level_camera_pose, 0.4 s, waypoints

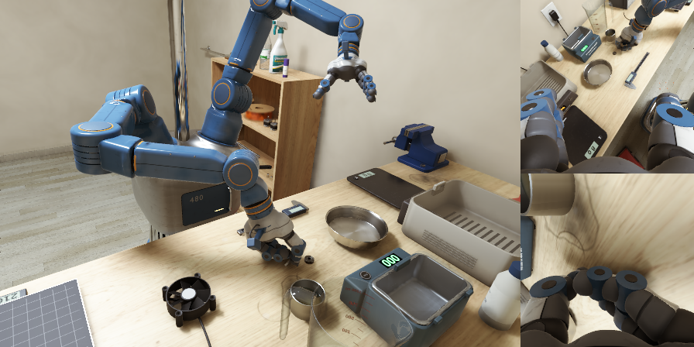R 76 482 542, 44 88 -17, -82 47 32, 0, tips 0 -30 116, 15 -19 88, -15 -8 108. L 244 192 884, -13 67 -73, -95 14 29, 115, tips 0 72 116, 15 -71 117, -15 -71 117. Camera 495, 3 46 89, 100 -6 0
R519621385544588483418547532000t500500500i500500500m500500500 L561548471487567427405514529115t500500500i500500500m500500500

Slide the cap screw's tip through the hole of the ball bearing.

R518615386544588483418547532002t500493500i500501501m499500500
